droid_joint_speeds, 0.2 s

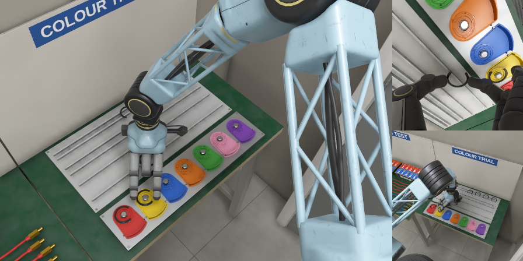R joints 34 55 33 109 -53 31 -111, 680 -77 36, 2 4 -100, -82 57 0, 41, tips 0 -33 158, 30 117 162, 0 31 160, -30 118 162. Torso joints 599. Camera 186 172 951, 44 -38 -81, -58 -81 6

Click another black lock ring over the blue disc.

[0.17, -0.10, 0.01, 0.39, -0.30, -0.17, -0.42, 0.75, 0.000, 0.000, 0.000, 0.000, 0.000, 0.000, 0.000, 0.000, 0.000, 0.000, 0.000, 0.000, 0.001]
